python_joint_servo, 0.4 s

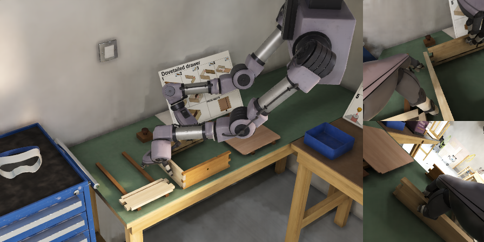R joints 32 -11 52 20 -109 -130, 457 -106 60, 0 4 -100, -77 64 2, 8, tips 15 35 124, 21 59 125, 5 57 125, -11 55 121, -29 54 109. L joints 33 -4 47 37 -66 -47, 561 96 40, -25 -24 -94, -72 70 1, 96, tips 15 12 123, 26 -104 125, 5 -106 125, -16 -106 122, -39 -100 104. Torso joints 575. Base. Camera 364 1618 1281, 6 -83 -55, -100 -8 1
right.servo_j([0.553, -0.197, 0.902, 0.347, -1.901, -2.274])
right.gripper.move(0.008)
right.move_thumb(0.015, 0.035, 0.124)
right.move_index(0.021, 0.059, 0.125)
right.move_middle(0.005, 0.057, 0.125)
right.move_ring(-0.011, 0.055, 0.121)
right.move_little(-0.029, 0.054, 0.109)
left.servo_j([0.574, -0.078, 0.813, 0.640, -1.159, -0.814])
left.gripper.move(0.096)
left.move_thumb(0.015, 0.012, 0.123)
left.move_index(0.026, -0.104, 0.125)
left.move_middle(0.005, -0.106, 0.125)
left.move_ring(-0.016, -0.106, 0.122)
left.move_little(-0.039, -0.100, 0.104)
torso.move(0.575)
base.move(0.000, 0.000, 0.000)

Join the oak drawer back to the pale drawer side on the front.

right.servo_j([0.559, -0.198, 0.886, 0.348, -1.889, -2.279])
right.gripper.move(0.000)
right.move_thumb(0.021, 0.073, 0.104)
right.move_index(0.019, 0.035, 0.115)
right.move_middle(0.005, 0.045, 0.119)
right.move_ring(-0.011, 0.050, 0.119)
right.move_little(-0.030, 0.053, 0.109)
left.servo_j([0.569, -0.081, 0.820, 0.637, -1.161, -0.810])
left.move_index(0.026, -0.106, 0.125)
left.move_little(-0.040, -0.102, 0.104)
